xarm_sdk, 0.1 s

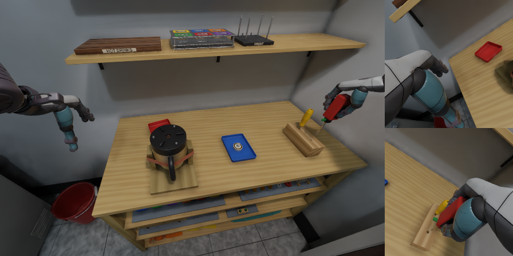R 604 -696 255, -1 1 -100, 100 -1 -1, 36, tips 21 34 153, 29 89 154, 6 90 154. L 631 292 275, 0 0 -100, -100 0 0, 119, tips 22 14 152, 30 -130 154, 6 -130 154. Base. Head -10 42. Camera 204 -15 618, 73 -13 -67, -17 -99 0
right.set_servo_cartesian([603.9, -696.1, 254.9, -179.4, -0.6, 89.2])
right.set_gripper_position(254)
right.move_thumb(21.1, 33.8, 152.8)
right.move_index(29.4, 89.3, 154.3)
right.move_middle(6.0, 90.1, 153.9)
left.set_servo_cartesian([631.0, 291.8, 275.3, -179.9, -0.1, -89.7])
left.set_gripper_position(850)
left.move_thumb(21.5, 13.6, 151.9)
left.move_index(29.9, -129.6, 153.6)
left.move_middle(5.8, -130.1, 154.5)
base.move(0.0, 0.0, 0.0)
head.move(-9.9, 42.1)

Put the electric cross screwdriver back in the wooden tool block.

right.set_servo_cartesian([603.1, -694.6, 246.2, -179.6, -0.3, 89.1])
right.set_gripper_position(148)
right.move_thumb(24.7, 70.2, 139.6)
right.move_index(29.1, 62.8, 146.5)
right.move_middle(6.5, 76.6, 149.9)
left.set_servo_cartesian([630.5, 292.3, 275.6, -179.8, -0.1, -89.7])
head.move(-10.1, 42.1)
